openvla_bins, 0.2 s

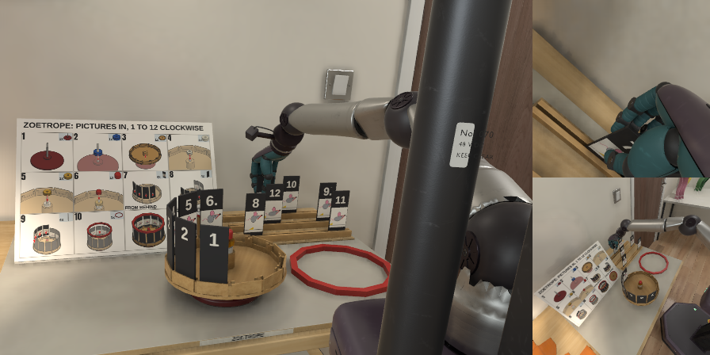R -13 33 1260, -8 96 25, -48 -26 84, 17, tips 15 30 125, 21 63 125, 4 62 125, -13 63 121, -28 65 109. Base. Camera 460, 8 -96 -26

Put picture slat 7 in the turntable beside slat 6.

127 141 131 128 128 128 47 128 128 128 128 128 128 128 128 128 128 128 128 128 128 128 128 128 128
